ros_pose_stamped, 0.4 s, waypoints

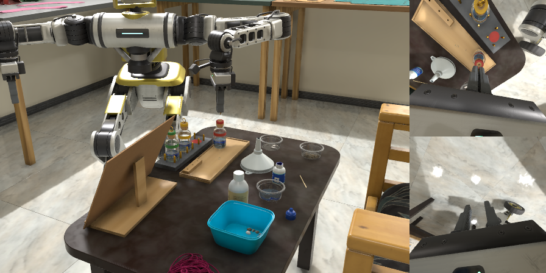R 361 -339 172, 0 -1 -100, -86 -51 0, 30. L 350 320 145, 0 0 -100, -98 -18 0, 2. Base. Camera 1608 360 586, -92 -7 -39, -7 100 -1
right_pose: {position: {x: 0.3611, y: -0.3388, z: 0.1723}, orientation: {x: 0.868, y: -0.497, z: 0.003, w: 0.001}}
right_gripper: {position: 0.0304}
left_pose: {position: {x: 0.3499, y: 0.3200, z: 0.1445}, orientation: {x: -0.768, y: 0.641, z: -0.001, w: 0.000}}
left_gripper: {position: 0.0023}
base: {forward: 0.0000, left: 0.0000, turn_left: 0.000}

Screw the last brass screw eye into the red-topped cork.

right_pose: {position: {x: 0.3613, y: -0.3383, z: 0.1723}, orientation: {x: 0.866, y: -0.500, z: 0.003, w: -0.001}}
left_pose: {position: {x: 0.3476, y: 0.3206, z: 0.1449}, orientation: {x: -0.790, y: 0.613, z: -0.001, w: 0.000}}
left_gripper: {position: 0.0000}
base: {forward: 0.0000, left: 0.0000, turn_left: 0.001}
